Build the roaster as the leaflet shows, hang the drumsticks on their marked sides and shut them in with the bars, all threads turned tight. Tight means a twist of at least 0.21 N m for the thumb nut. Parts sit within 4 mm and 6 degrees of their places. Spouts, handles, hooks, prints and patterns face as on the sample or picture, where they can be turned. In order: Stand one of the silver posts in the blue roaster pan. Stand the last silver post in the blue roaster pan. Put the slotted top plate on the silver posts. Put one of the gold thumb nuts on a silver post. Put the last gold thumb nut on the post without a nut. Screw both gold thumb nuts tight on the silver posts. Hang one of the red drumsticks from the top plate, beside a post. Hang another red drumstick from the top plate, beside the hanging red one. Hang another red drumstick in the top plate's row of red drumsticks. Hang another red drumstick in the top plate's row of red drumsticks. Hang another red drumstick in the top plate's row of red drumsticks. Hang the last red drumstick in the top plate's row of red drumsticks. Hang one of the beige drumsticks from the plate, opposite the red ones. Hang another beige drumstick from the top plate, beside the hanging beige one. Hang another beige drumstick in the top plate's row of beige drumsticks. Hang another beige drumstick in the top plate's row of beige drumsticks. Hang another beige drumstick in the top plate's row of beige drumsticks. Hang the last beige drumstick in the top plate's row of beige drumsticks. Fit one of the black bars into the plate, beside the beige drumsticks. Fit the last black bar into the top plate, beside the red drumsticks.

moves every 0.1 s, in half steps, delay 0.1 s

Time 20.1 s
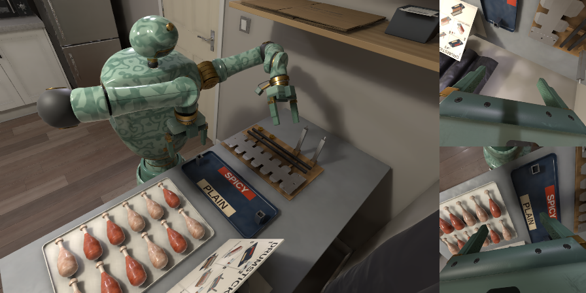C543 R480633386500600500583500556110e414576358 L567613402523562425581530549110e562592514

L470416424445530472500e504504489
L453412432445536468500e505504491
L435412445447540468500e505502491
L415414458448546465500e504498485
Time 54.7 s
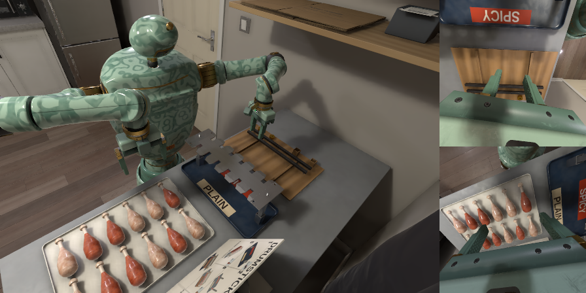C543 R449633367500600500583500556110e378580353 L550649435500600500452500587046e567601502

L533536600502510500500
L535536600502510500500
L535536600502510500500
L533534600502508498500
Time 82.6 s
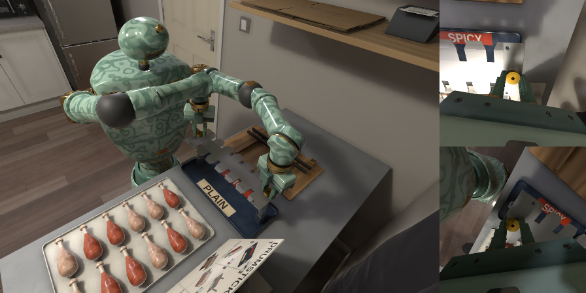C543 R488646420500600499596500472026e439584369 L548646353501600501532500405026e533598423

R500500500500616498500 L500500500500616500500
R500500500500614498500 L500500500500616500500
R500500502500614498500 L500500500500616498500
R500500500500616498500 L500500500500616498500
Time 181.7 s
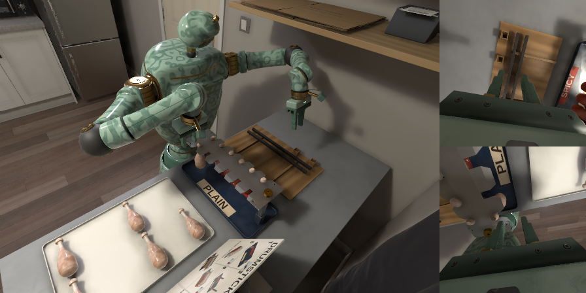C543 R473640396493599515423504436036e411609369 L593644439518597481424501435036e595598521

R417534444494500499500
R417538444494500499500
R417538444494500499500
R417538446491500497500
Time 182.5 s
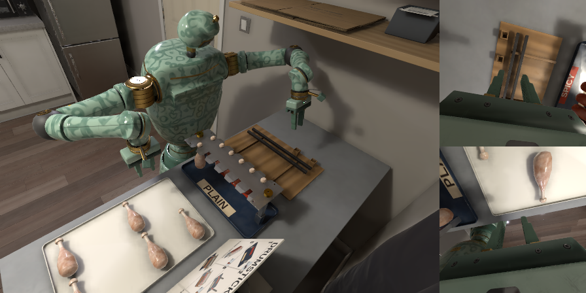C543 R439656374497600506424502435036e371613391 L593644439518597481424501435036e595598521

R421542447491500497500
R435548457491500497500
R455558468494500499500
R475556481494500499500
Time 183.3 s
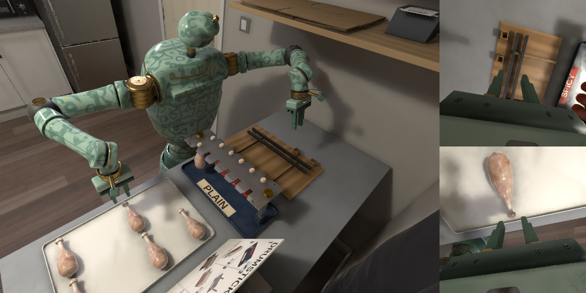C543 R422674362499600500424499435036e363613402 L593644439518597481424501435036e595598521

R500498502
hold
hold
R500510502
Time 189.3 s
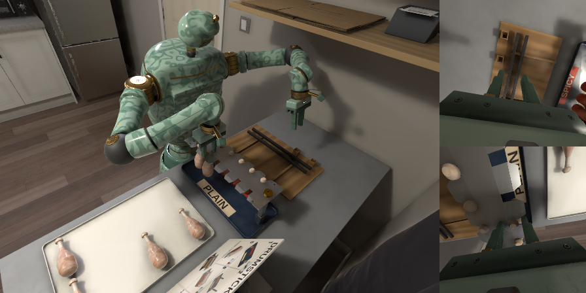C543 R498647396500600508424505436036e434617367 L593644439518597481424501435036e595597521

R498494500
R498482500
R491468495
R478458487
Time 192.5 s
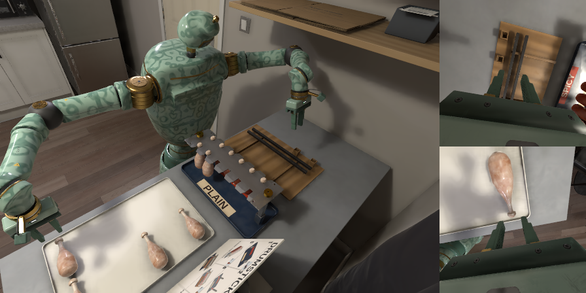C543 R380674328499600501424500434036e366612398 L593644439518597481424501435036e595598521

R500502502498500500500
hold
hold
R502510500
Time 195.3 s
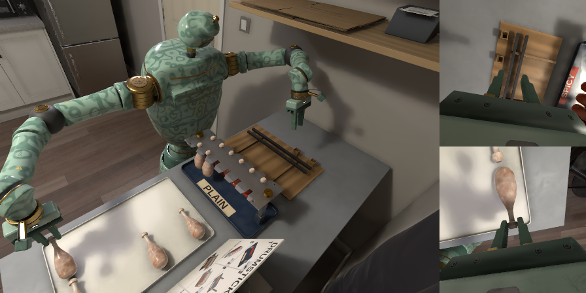C543 R388662320499600500424499435021e371613391 L593644439518597481424501435036e595598521

R532406471
R537416488
R546432507
R563456529
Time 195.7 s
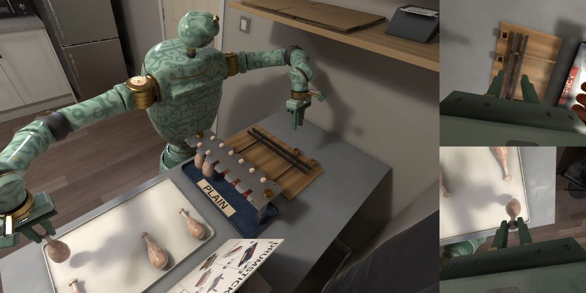C543 R395647318499600499424499435021e378613385 L593644439518597481424501435036e595598521

R580480547
R589494555
R592498559
R594500559
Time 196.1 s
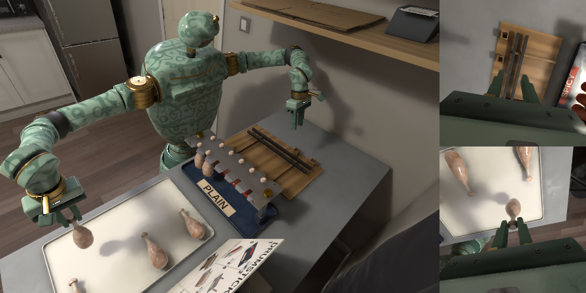C543 R413645328498600499424498435021e377612386 L593644439518597481424501435036e595598521

R594500559e510496488
R596500560e518496483
R596498560e523496478
R596500560
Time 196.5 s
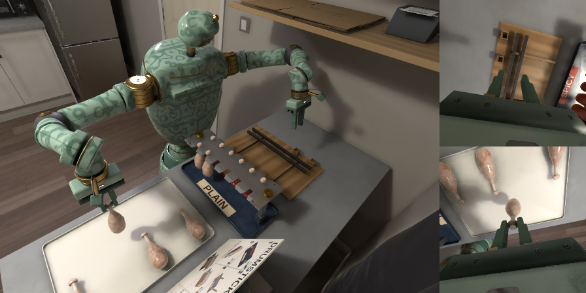C543 R433645340499600499424498435021e380612383 L593644439518597481424501434036e595597521

R596498558
R594498559
R594498561
R594500561
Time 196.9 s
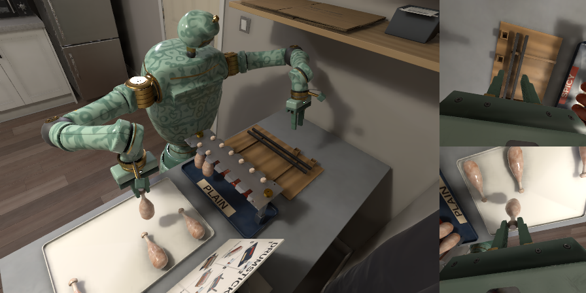C543 R454644351499600499424498435021e390612376 L593644439518597481424501435036e595597521

R596500558
R594498559
R594498559
R594498559e584494477
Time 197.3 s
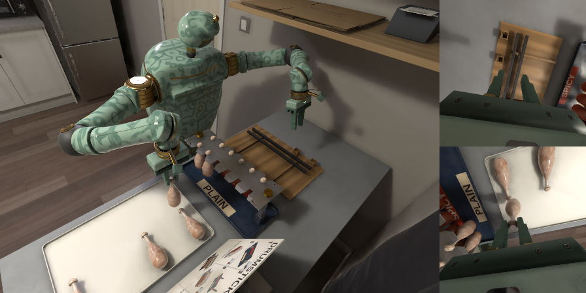C543 R474644364499600499424498435021e407613370 L593644439518597481424501435036e595597521

R591498557e586490483
R583500556
R575502554
R552504539e554492498
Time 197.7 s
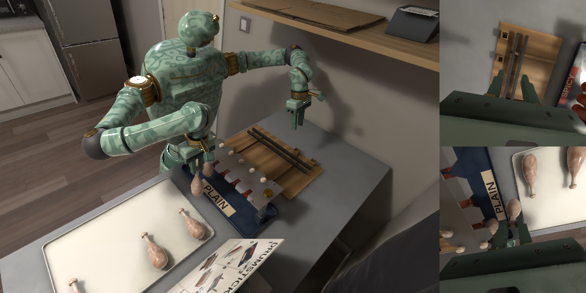C543 R492645375499600499424498435021e425612367 L593644439518597481424501435036e595597521

R532502526
R512500512
hold
hold
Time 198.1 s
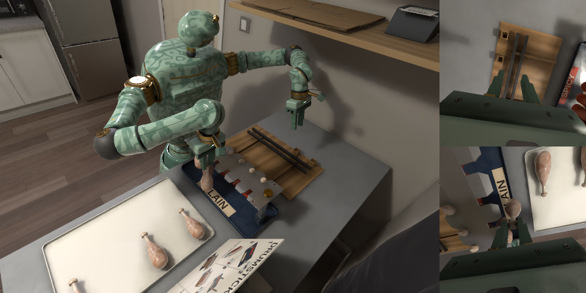C543 R497645378499600499424499435021e429611367 L593644439518597481424501435036e595597521

hold
R505500505504500499500
R512500510506500501500
R523502519509500503500
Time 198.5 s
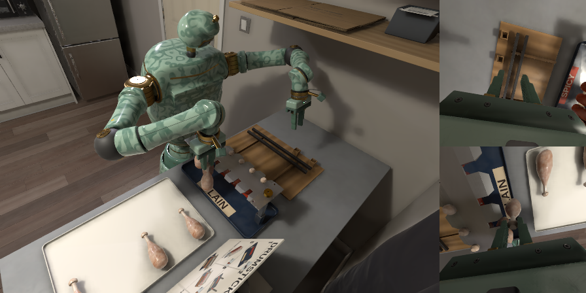C543 R498646379499600501424500435021e430612367 L593644439518597481424501435036e595597521

R532504528509500503500
R535506531507500503500
R530504528504500501500
R521504519
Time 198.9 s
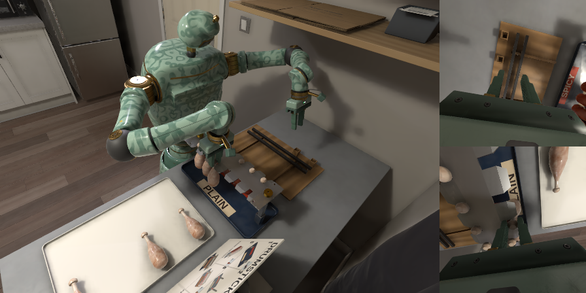C543 R505647385497600506424502435021e439613367 L593644439518597481424501435036e595597521

R510502511
R503500506
hold
hold
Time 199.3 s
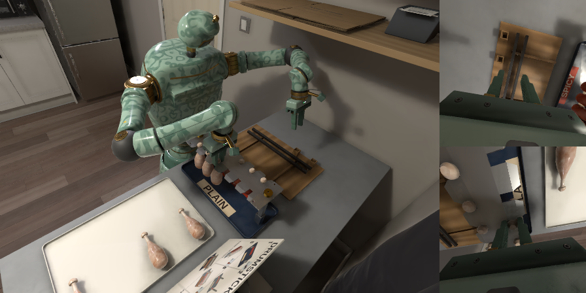C543 R506647386497600507424502435021e440613368 L593644439518597481424501435036e595597521

hold
R500500500500500500515
hold
R498500500
hold
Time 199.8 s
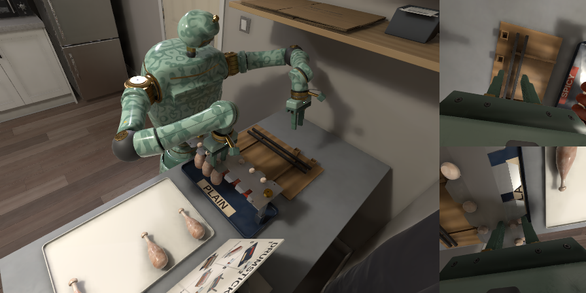C543 R506648386497600507424502435036e440613368 L593644439518597481424501435036e595597521

R498494500
R498482502
R493468497
R482458487
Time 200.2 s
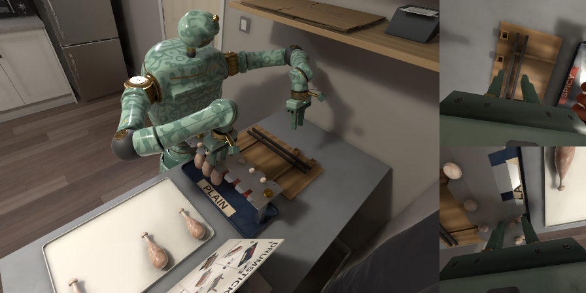C543 R506644386497600507424502435036e440611368 L593644439518597481424501435036e595597521

R465464467498500498500
R444482450
R432508439496500499500
R430532438
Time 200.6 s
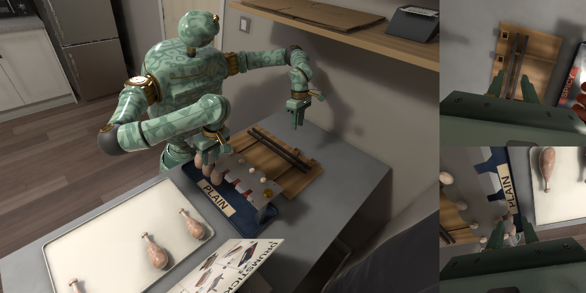C543 R494641375499600504424502435036e428608367 L593644439518597481424501435036e595597521

R435554441496500501500
R439566444496500501500
R441572446496500499500
R444574450496500499500
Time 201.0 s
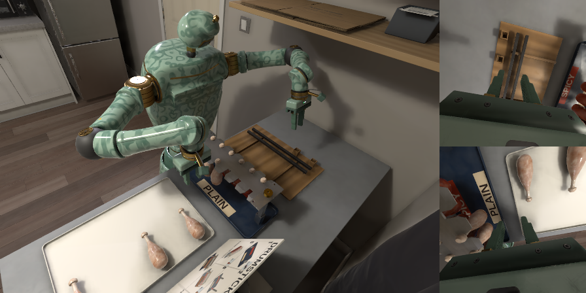C543 R480656363499600502424501435036e412614368 L593644439518597481424501435036e595597521

R453576458496500499500
R467578469496500499500
R479568481496500499500
R491550493
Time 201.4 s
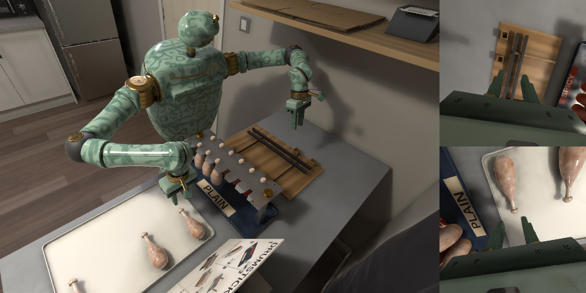C543 R474670357500600500424500435036e404621371 L593644439518597481424501435036e595597521

R498528500
hold
hold
R500498500
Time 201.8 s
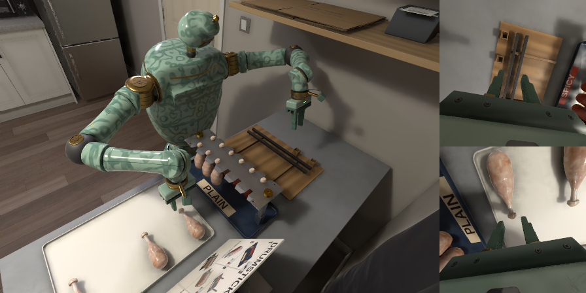C543 R474674357500600500424500435036e403622371 L593644439518597481424501435036e595597521

hold
R500504502
R500516502
R500532502
R500548502498500500500
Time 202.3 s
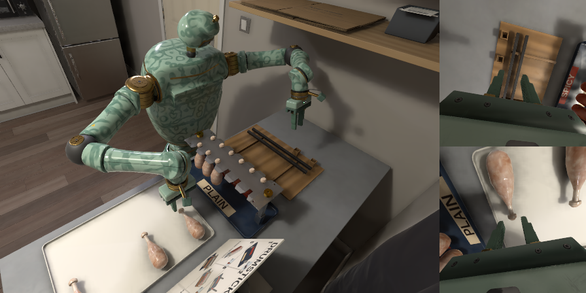C543 R474677357500600500424499435036e403624371 L593644439518597481424501435036e595597521

R500548502
R500536502
R500520500
hold
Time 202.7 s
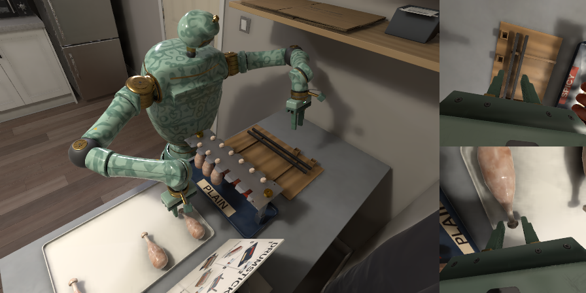C543 R474685357500600499424499435036e404627372 L593644439518597481424501435036e595597521

hold
hold
R498500500500500500464
hold
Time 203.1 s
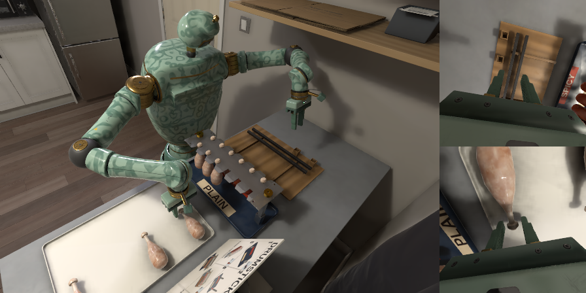C543 R474686357500600499424499435020e404627372 L593644439518597481424501435036e595597521

hold
hold
R500498502
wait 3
R500486498500500500507
R503468495
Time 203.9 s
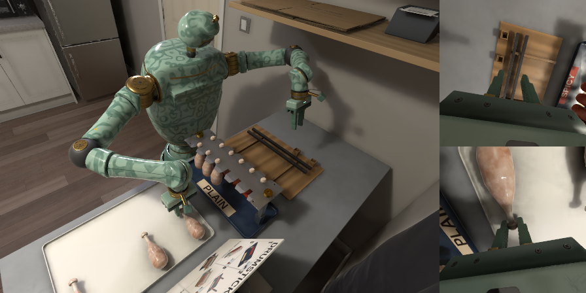C543 R474685357499600499424499435020e404627372 L593644439518597481424501435036e595597521

R507440491
R512416486
R515402482500500500507
R517396481
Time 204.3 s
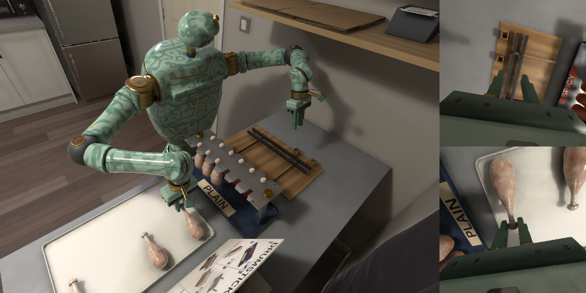C543 R477669354500600499424499435021e407620370 L593644439518597481424501435036e595597521

R514396486
R515400494
R530420510
R546442525
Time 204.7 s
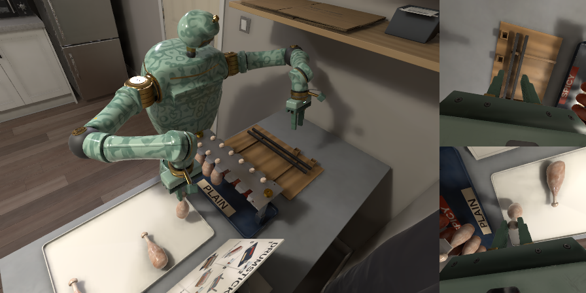C543 R481649353500600499424499435021e413611368 L593644439518597481424501435036e595597521

R569466540
R582484550
R581496553
R572500550
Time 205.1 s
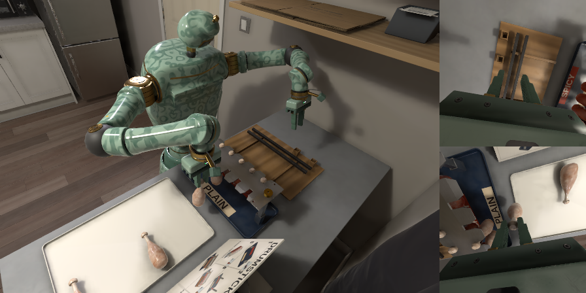C543 R497645362499600499424499435021e428608367 L593644439518597481424501435036e595597521

R552502539e553512502
R530502526
R512502512
hold
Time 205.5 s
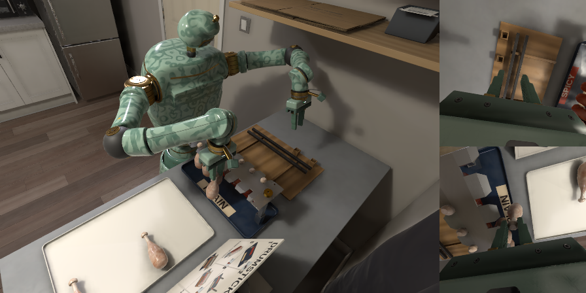C543 R505645368499600499424499435021e436610367 L593644439518597481424501435036e595597521

hold
hold
R505498505501500496500
R514500510501500494500
R525502519500500490500
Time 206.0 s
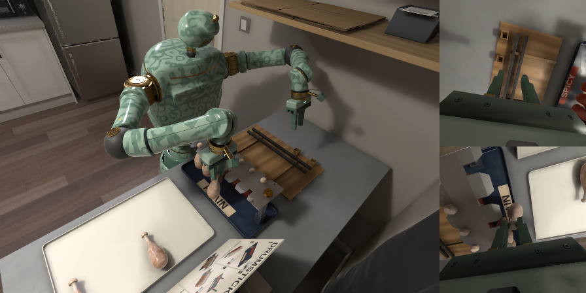C543 R506645369502600499424501435021e436611367 L593644439518597481424501435036e595597521

R534504527500500488500
R537504531
R532504528499498496500
R521504519
